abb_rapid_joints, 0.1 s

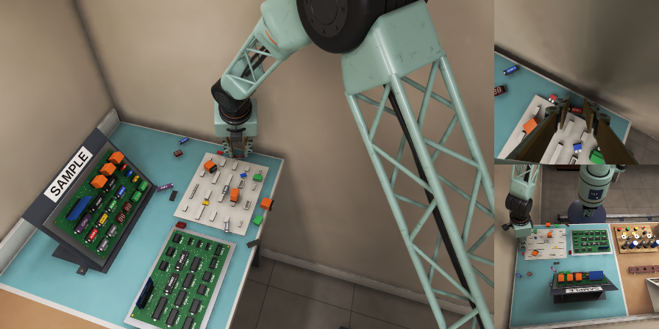R joints 39 42 102 -21 24 50, 669 -574 29, 8 -26 -96, -94 -34 1, 36. Torso joints 28. Camera 388 162 907, 20 -60 -77, -95 -31 -1
MoveAbsJ [38.6,42.0,101.9,-21.0,24.4,49.9], vmax, fine, tool0;
g_MoveTo 35.6;
Set_torso [27.6];

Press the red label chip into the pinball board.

MoveAbsJ [38.4,41.3,101.8,-20.9,25.0,50.0], vmax, fine, tool0;
g_MoveTo 33.0;
